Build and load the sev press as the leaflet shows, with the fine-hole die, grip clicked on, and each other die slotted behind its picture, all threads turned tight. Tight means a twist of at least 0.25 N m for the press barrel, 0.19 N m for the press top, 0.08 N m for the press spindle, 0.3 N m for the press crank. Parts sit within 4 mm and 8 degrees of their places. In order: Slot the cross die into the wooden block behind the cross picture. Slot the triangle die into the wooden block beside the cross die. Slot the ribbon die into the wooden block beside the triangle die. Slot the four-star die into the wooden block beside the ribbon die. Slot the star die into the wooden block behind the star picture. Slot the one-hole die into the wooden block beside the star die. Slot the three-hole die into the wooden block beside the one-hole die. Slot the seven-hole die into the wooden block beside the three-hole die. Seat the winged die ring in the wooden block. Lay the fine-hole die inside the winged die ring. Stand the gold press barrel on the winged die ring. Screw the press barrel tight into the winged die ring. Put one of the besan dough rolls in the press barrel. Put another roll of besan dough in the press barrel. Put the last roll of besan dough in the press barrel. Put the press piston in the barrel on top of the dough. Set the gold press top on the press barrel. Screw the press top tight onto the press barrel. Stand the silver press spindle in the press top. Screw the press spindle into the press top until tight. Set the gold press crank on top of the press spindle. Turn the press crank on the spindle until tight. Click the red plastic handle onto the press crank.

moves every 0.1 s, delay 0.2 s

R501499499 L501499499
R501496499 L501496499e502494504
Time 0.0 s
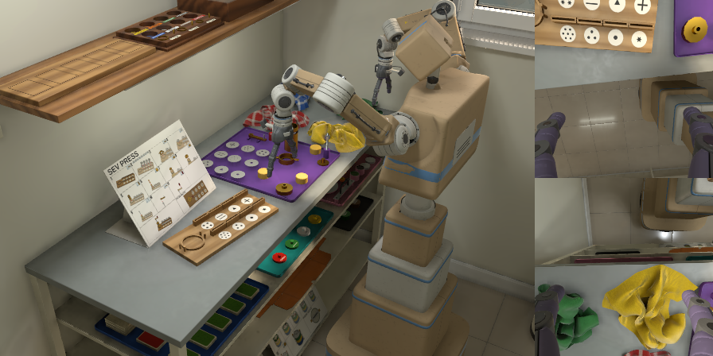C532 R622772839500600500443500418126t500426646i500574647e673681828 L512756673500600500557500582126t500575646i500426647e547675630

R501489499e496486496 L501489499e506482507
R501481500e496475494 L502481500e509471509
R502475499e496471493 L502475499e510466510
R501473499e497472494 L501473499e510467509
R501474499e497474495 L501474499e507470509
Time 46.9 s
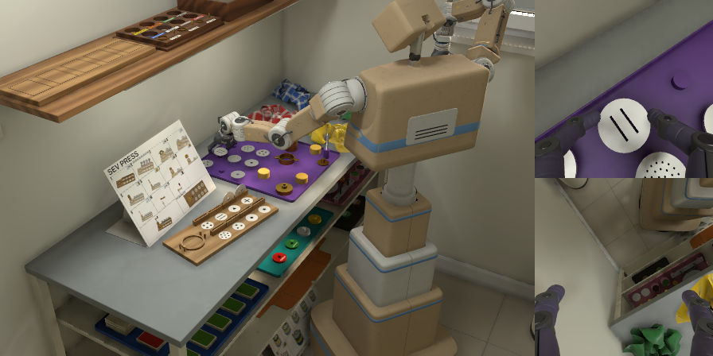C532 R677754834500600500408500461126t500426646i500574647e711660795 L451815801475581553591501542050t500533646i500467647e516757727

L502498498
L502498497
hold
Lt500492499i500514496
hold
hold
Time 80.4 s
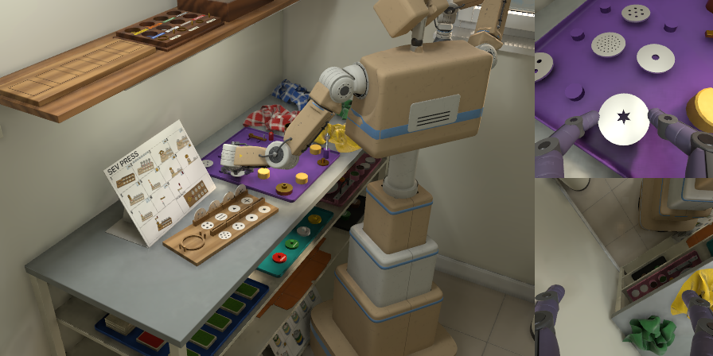C532 R676742834500600500408500461126t500426646i500574647e709646794 L471813758500572569600503496051t500534646i500466646e513753679

L527466464491526532500
L529469456490528532500
L525476452489530532500
L518484452487530531500
L512490453486531530500e520483465
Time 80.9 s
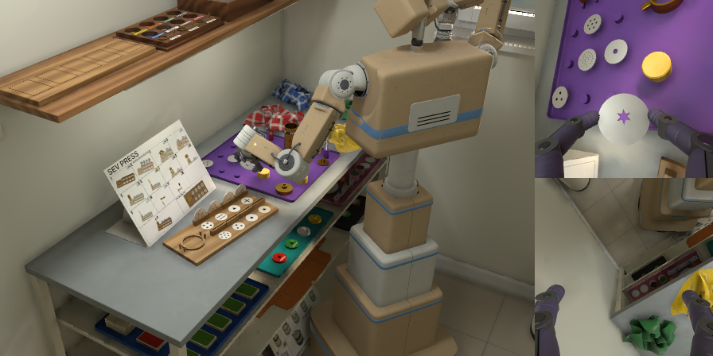C532 R677742834500600500408500461126t500426646i500574647e709646794 L484796736485580558566552445051t500534646i500466646e522748654

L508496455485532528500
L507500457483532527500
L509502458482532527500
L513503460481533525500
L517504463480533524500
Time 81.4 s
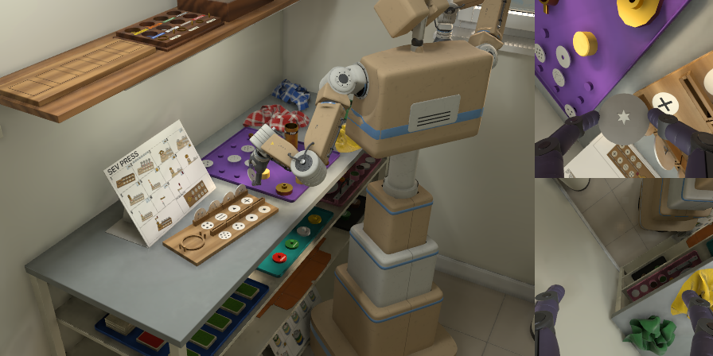C532 R677742834500600500408500461126t500426646i500574647e709646795 L487796715474585547502549413051t500534646i500466646e535739637

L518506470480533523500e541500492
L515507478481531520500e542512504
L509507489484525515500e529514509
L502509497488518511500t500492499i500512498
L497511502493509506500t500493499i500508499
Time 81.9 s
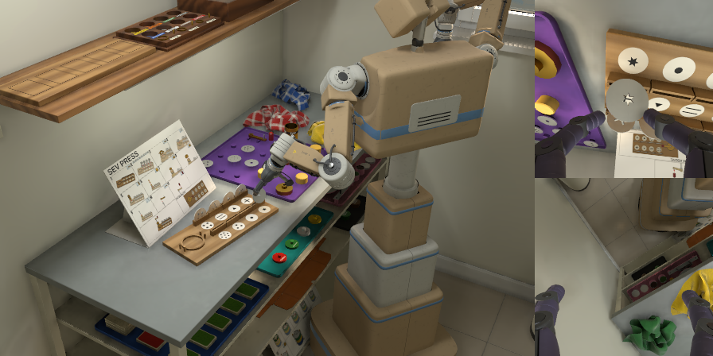C532 R677742834500600500408500461126t500426646i500574647e709646795 L495799701463586535438505422030t500525644i500479644e554741634

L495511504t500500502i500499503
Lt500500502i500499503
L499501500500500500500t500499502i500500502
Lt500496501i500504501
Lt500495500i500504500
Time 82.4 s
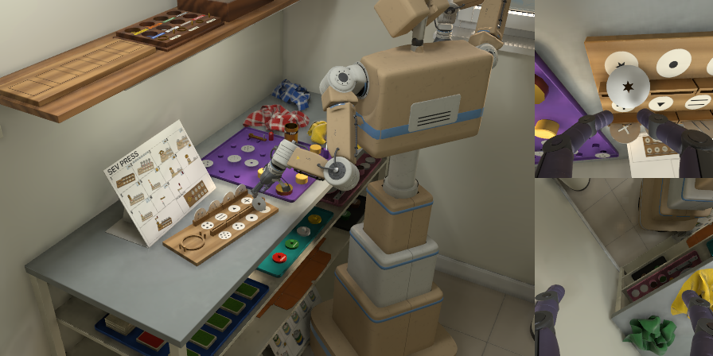C532 R677742834500600500408500461126t500426646i500574647e709646795 L493803702462587533434500425024t500522646i500481646e556745638

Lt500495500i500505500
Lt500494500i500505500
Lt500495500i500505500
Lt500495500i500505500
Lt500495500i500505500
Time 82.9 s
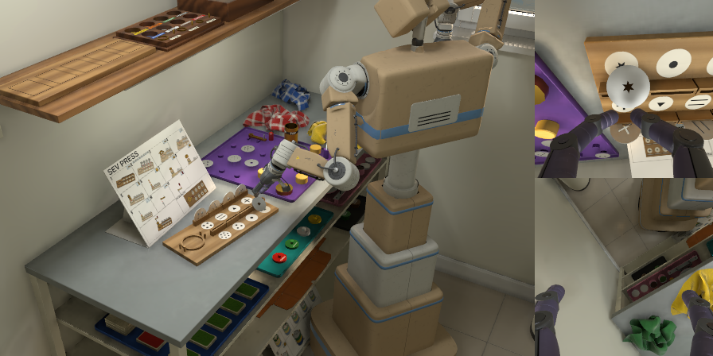C532 R677742834500600500408500461126t500426646i500574647e709646795 L493803702462587533434499425008t500513646i500489647e556745638

Lt500495500i500505500
L499502498498501499500t500513500i500487500
L495507496494503496500t500526500i500473500
L496507498490504491500t500525500i500470500
L500502502487502486500t500518499e411476504
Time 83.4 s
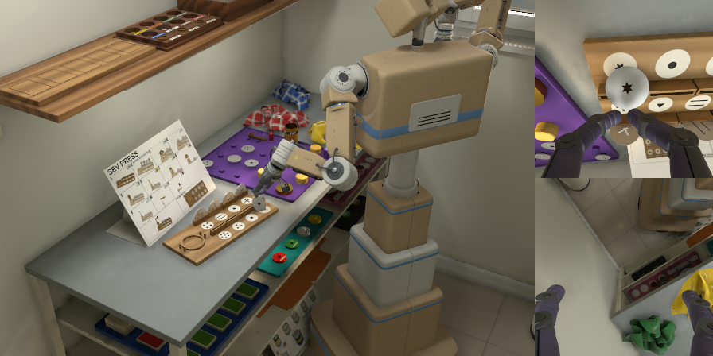C532 R677742834500600500408500461126t500426646i500574647e709646795 L492805701467590529432498427036t500528647i500475647e551744637

L501500501485499483500e398462515
L501500496484498481500e406456526
L501500494486497483500e431460529
L501500494489497486500e452467526
L500499496493498491500e472480519
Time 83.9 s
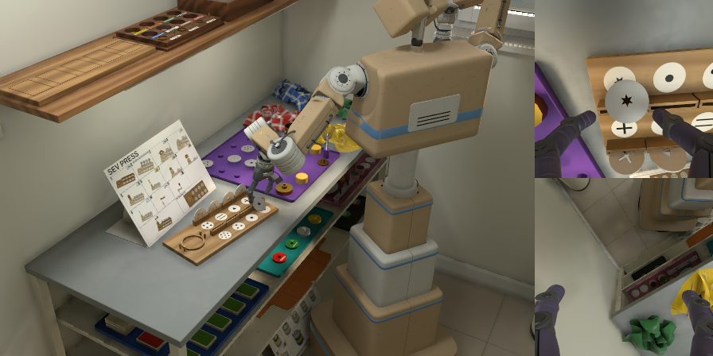C532 R676742834500600500408500461126t500426646i500574647e709646795 L493807701491599507432499427063t500540646i500461647e508727646

Le488492509
hold
L502499499500500499500
hold
hold
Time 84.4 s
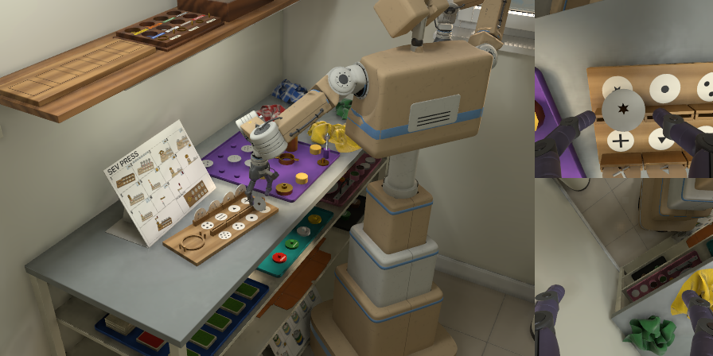C532 R677742834500600500408500461126t500426646i500574647e709646794 L493807700500600500434500425063t500540646i500461647e501722650

hold
hold
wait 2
L501504499e499499501
L501508499e499499500
L501509499e498498501
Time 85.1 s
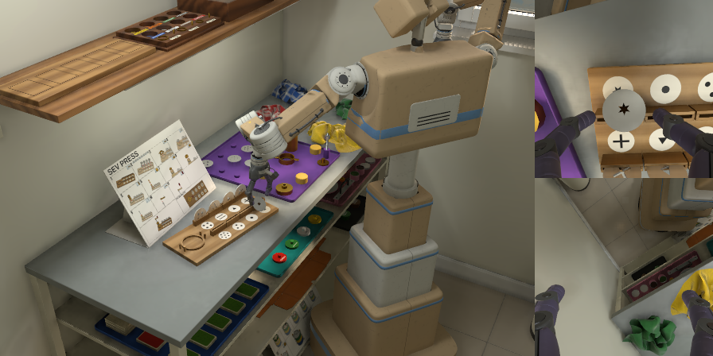C532 R677742834500600500408500461126t500426646i500574647e709646795 L493809700500600500433500425063t500540646i500461647e501722651

L501508499501499501500e498497501
L501507499e498497501
L501506499e498499502
L501503499e499500502
hold
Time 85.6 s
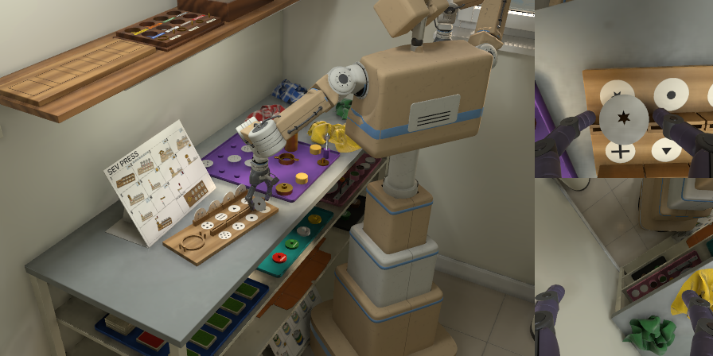C532 R677742834500600500408500461126t500426646i500574647e709646795 L493813700499600501434500425063t500540646i500461647e500721651

hold
hold
L500498501t500495501i500505500
hold
Lt500495500i500505500
Lt500495500i500505500
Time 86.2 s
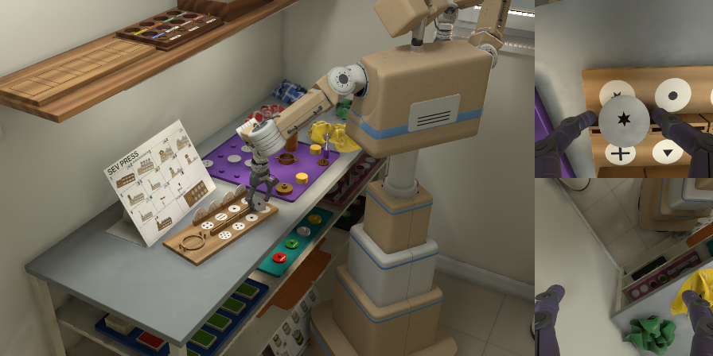C532 R677742834500600500408500461126t500426646i500574647e709646795 L493813700499600501434500425056t500537646i500464647e500721651

Lt500499500i500501500
Lt500496499i500506499
Lt500493498i500511498
Lt500490498i500515497
L501497500i500514497
L501487500t500490498i500515497e493487502
L501478499501501501500e495484498
L504480499505501505500
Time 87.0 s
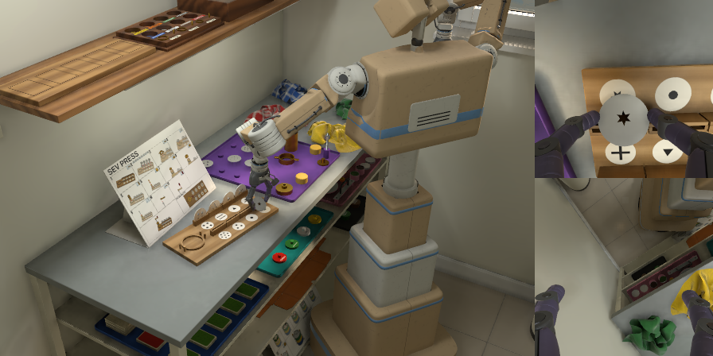C532 R677742834500600500408500461126t500426646i500574647e709646795 L493811700499600501434500425051t500534646i500466647e499719651

L506485498510500511500
L507488497514500516500t500492499i500512498e558524456
L507488497517500519500t500501502i500498502e588537455
L506490497515499517500t500499502i500500503e593536468
L503495498507499510500t500498501i500500502
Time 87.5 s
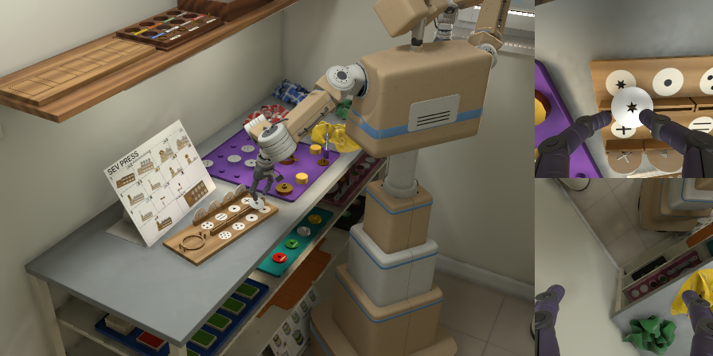C532 R676742834500600500408500461126t500426646i500574647e709646795 L494804701482597518433501426025t500523644i500481644e522726634

Lt500496501i500503501
L500500501t500495500i500505500
Lt500495500i500505500
Lt500494500i500505500
Lt500495500i500505500
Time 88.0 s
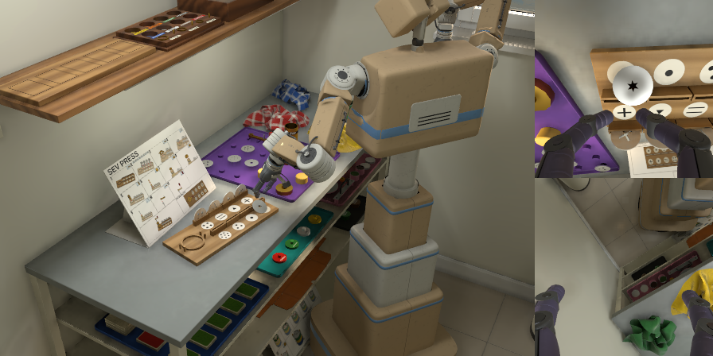C532 R677742834500600500408500461126t500426646i500574647e709646795 L495802700470592527434500425021t500520646i500482647e536731631

Lt500495500i500505500
Lt500495500i500505500
Lt500495500i500505500
Lt500495500i500505500
Lt500499500i500499500
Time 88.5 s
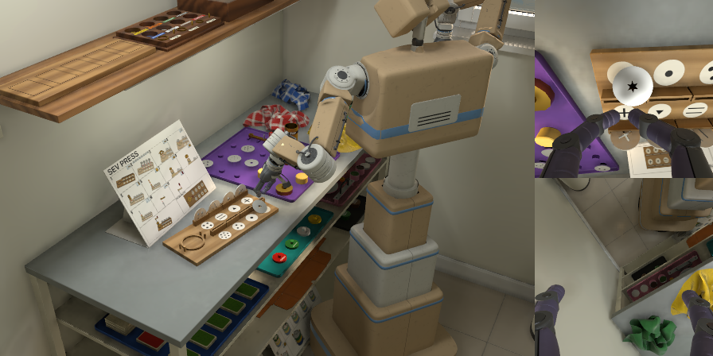C532 R677742834500600500408500461126t500426646i500574647e709646795 L495802700470592527434500425004t500510646i500490647e536731630

L501500499499500498500t500516500i500484500
L500500499497500496500t500526500i500472500e481499506
L499501499496500495500t500525500i500472500
L498501499495500495500t500517499
L499502498494500494500
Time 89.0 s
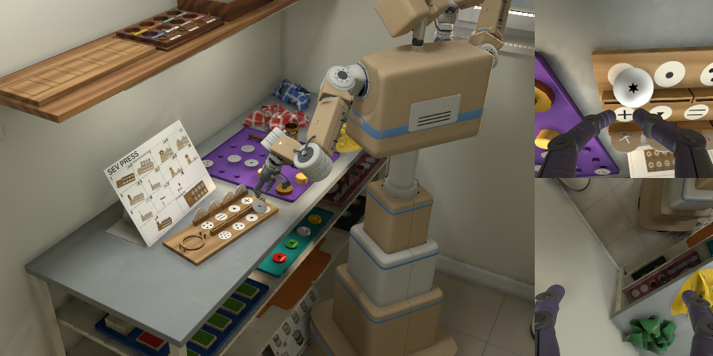C532 R677742834500600500408500461126t500426646i500574647e709646795 L495803700474593524434501425038t500528647i500473647e530730632

L499503497493500492500t500504500
L498503497492500490500e456483521
L498502498491500490500e454477523
L499502498491500490500e457474525
L499503498492500491500
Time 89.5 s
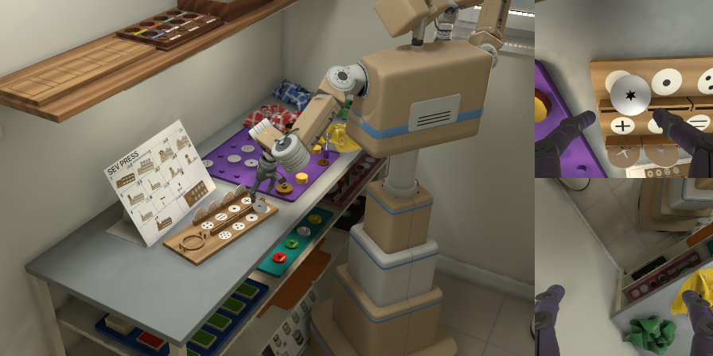C532 R677742834500600500408500461126t500426646i500574647e709646795 L494805699489599511434500425064t500541646i500460647e510723641

L499503498492500491500e471483526
L499502498492501491500e470478529
L499501498493501492500
L499501498495500494500
L500501499496500495500
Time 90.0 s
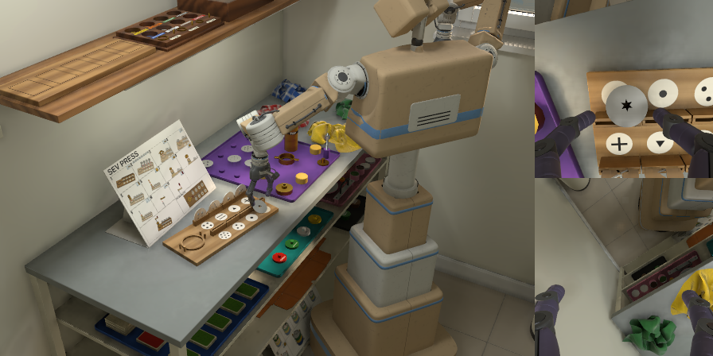C532 R677742834500600500408500461126t500426646i500574647e709646795 L493807698504600496433500425064t500541646i500460647e495712655

L501500498496500495500
L500499498e493493511
hold
hold
hold
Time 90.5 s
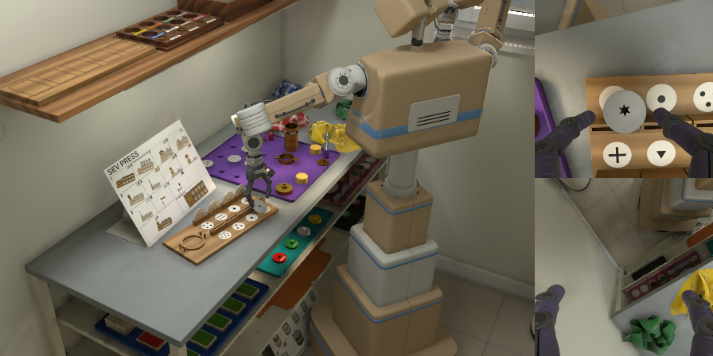C532 R676742834500600500408500461126t500426646i500574647e709646795 L493808698511599490434500425064t500541646i500460647e491709661

L501503499
L501507500
L501509501500500500500
L501509500
L501508499
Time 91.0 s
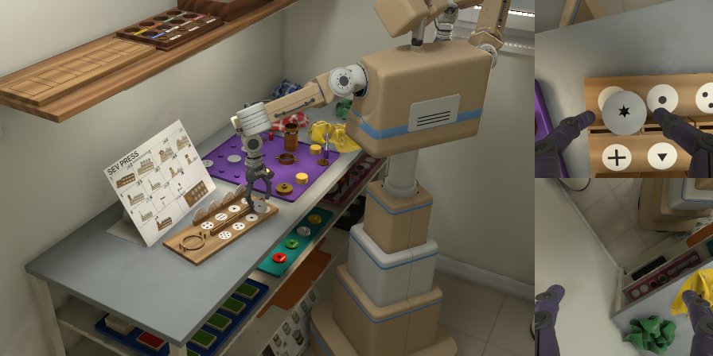C532 R677742834500600500408500461126t500426646i500574647e709646795 L493811698511599490434500425064t500541646i500460647e491712661

L501506499
L502503499
hold
hold
hold
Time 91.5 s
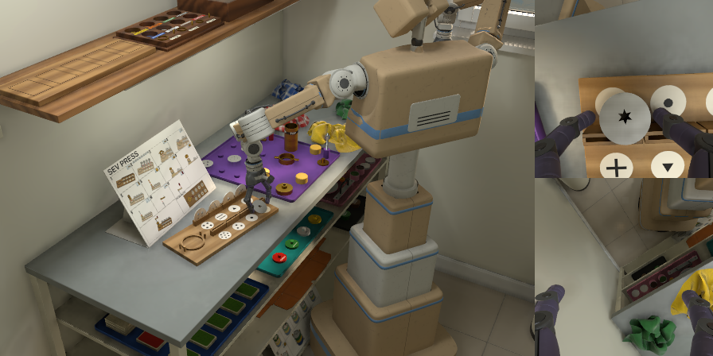C532 R677742834500600500408500461126t500426646i500574647e709646795 L493814698511599490434500425064t500541646i500460647e492715661

Lt500495500i500505500
hold
Lt500495500i500505500
Lt500495500i500505500
Lt500499500i500505500
Lt500498499i500504499
Lt500494499i500509498
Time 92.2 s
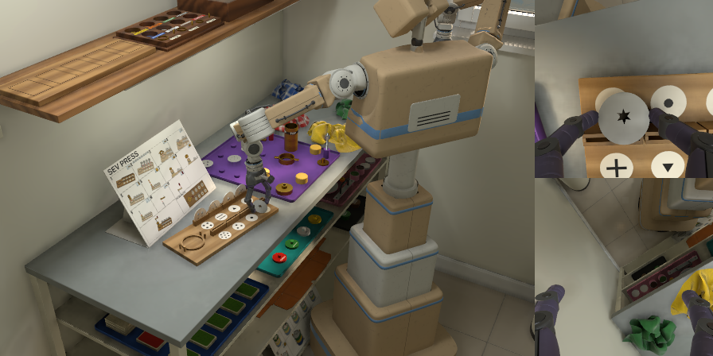C532 R677742834500600500408500461126t500426646i500574647e709646795 L493814698511599490434500425052t500535646i500466647e492715661

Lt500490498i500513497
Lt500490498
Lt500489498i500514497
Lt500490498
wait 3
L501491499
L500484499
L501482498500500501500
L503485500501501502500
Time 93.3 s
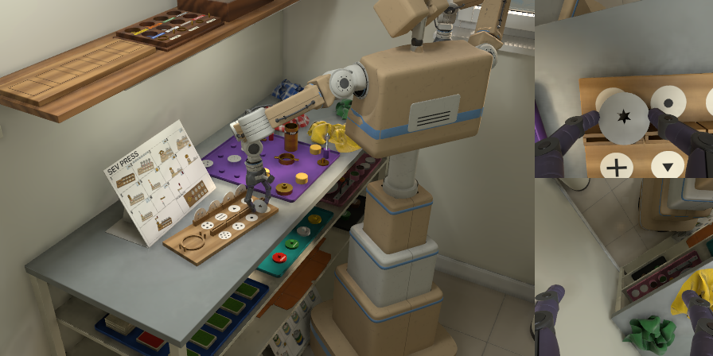C532 R676742834500600500408500461126t500426646i500574647e709646795 L493811698511599490434500425051t500534646i500466646e491712661

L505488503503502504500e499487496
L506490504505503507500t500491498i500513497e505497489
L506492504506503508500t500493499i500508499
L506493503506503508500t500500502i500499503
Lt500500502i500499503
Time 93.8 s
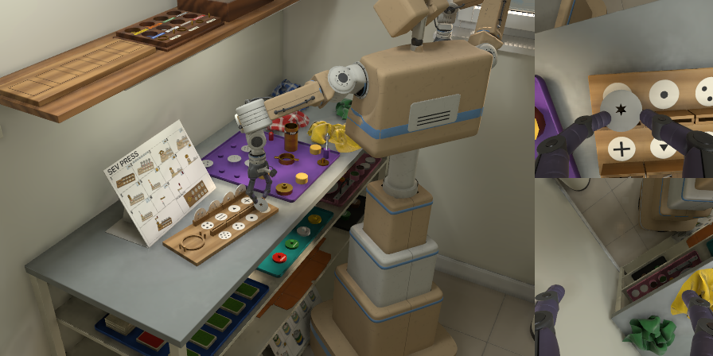C532 R676742834500600500408500461126t500426646i500574647e709646795 L494806700503600495431498427027t500524644i500480643e493708657

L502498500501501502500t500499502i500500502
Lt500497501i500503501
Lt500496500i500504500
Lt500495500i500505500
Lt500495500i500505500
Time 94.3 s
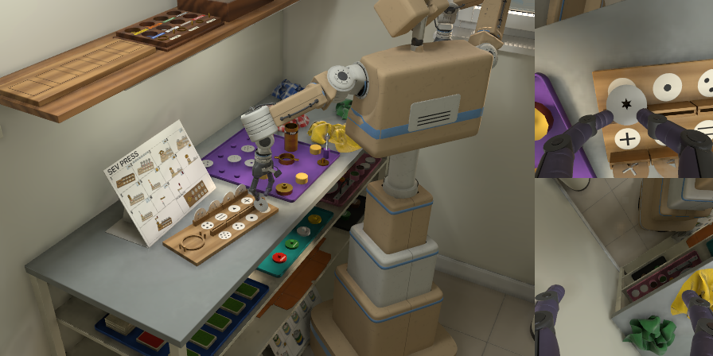C532 R676742834500600500408500461126t500426646i500574647e709646795 L495805701497600500430497429023t500521646i500482647e494710654

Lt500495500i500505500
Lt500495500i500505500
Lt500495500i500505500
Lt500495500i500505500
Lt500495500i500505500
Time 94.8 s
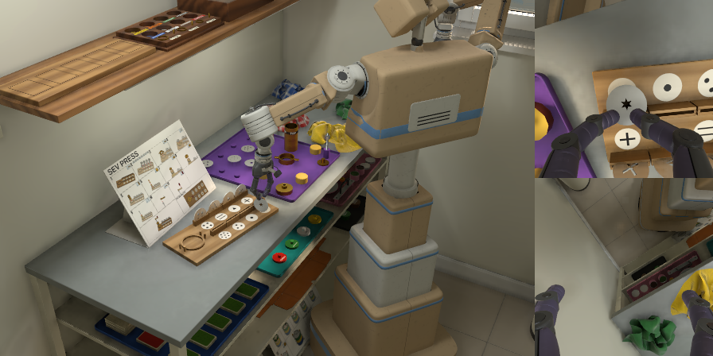C532 R677742834500600500408500461126t500426646i500574647e709646795 L495805701497600500430497429008t500513646i500489647e494710654

Lt500502500i500496500
Lt500517500i500482500
L501499499t500527500i500471500
L500499499499499499500t500526500i500473500
L500500499
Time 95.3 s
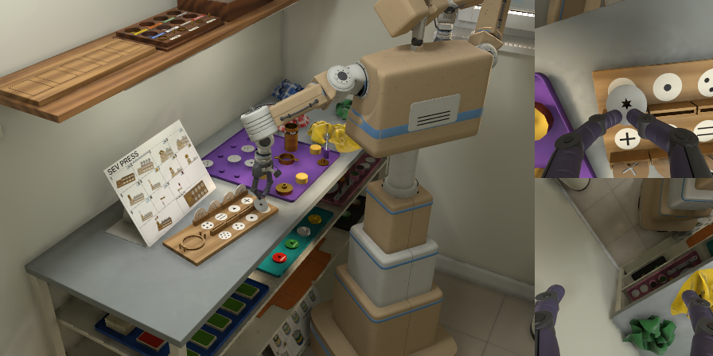C532 R677742834500600500408500461126t500426646i500574647e709646795 L495805701497600500430497429020t500520646i500483647e494710654

L500500499499499498500
L500500498499499498500
L500500499499499498500
L500501499499499497500
L500502498498498497500
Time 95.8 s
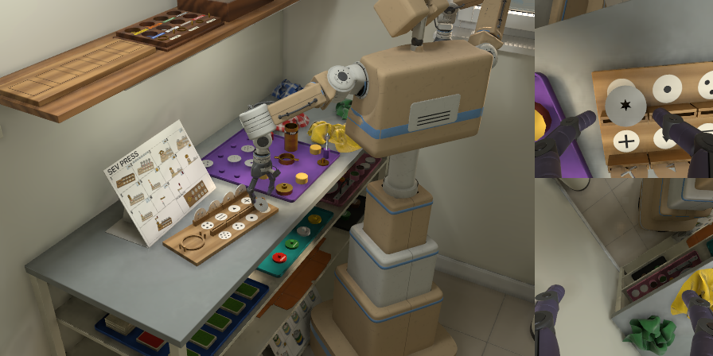C532 R677742834500600500408500461126t500426646i500574647e709646795 L495806700500600498431498428063t500541646i500461647e493709656

L500501499498498497500
L500501499498499497500
L500500498499499498500
L500500498499499499500
L500500498499499498500
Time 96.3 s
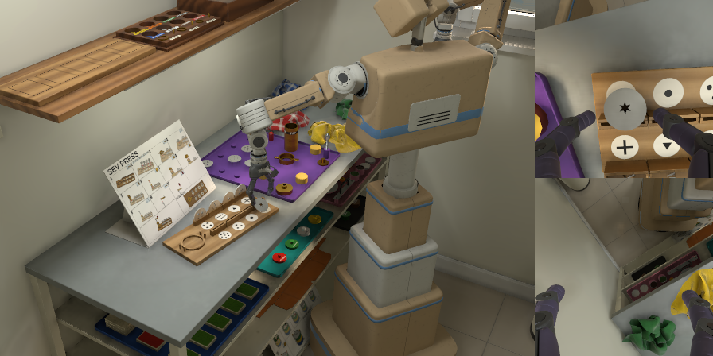C532 R676742834500600500408500461126t500426646i500574647e709646795 L494808700505600494433499426063t500541646i500461647e490706661

hold
hold
hold
L501503499
L501508499500499500500
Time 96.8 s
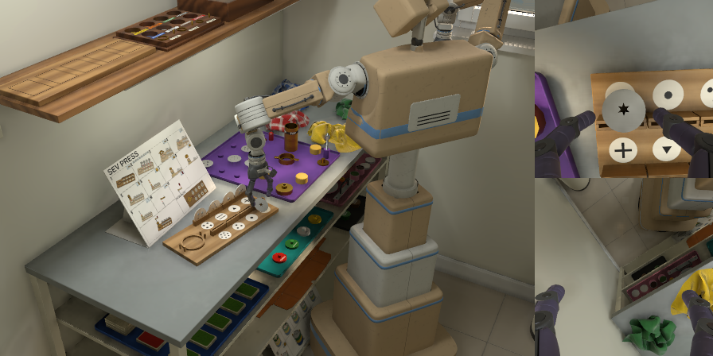C532 R676742834500600500408500461126t500426646i500574647e709646795 L494808700507599493434500425063t500541646i500461647e489706662

L501509499
L502509499
L502507499
L502506500
L501503499500500500500
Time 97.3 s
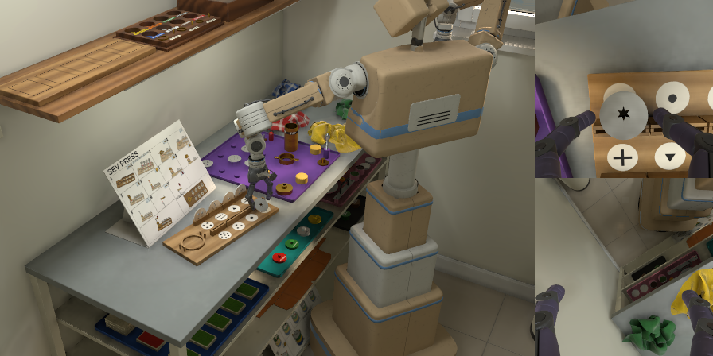C532 R676742834500600500408500461126t500426646i500574647e709646795 L494813700508599493434500425063t500541646i500461647e491712662

hold
hold
hold
Lt500495500i500505500
hold
Lt500495500i500505500
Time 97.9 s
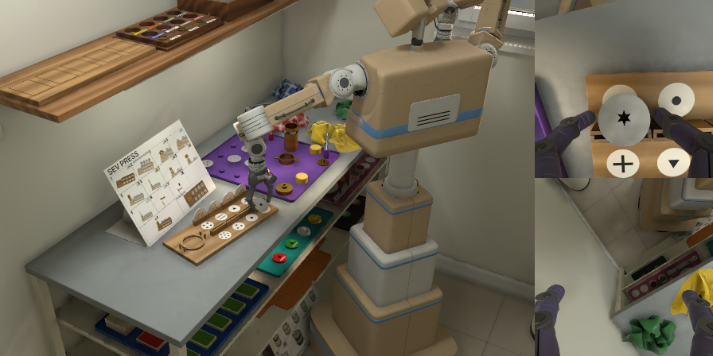C532 R677742834500600500408500461126t500426646i500574647e709646795 L494814700508599493434500425062t500540646i500461647e491713661

Lt500495500i500505500
Lt500499500i500505500
Lt500495499i500508499
Lt500489497i500517496
Lt500483496i500524494
Li500523494
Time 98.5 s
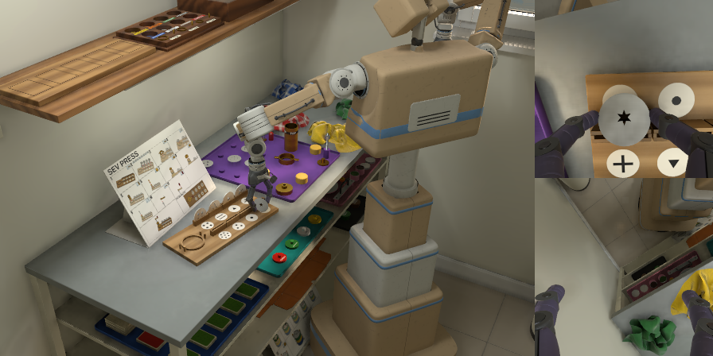C532 R677742834500600500408500461126t500426646i500574647e709646795 L494814700508599493434500425052t500535646i500466647e491713661

Lt500483496i500524493
hold
hold
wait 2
L501497499
L501495499
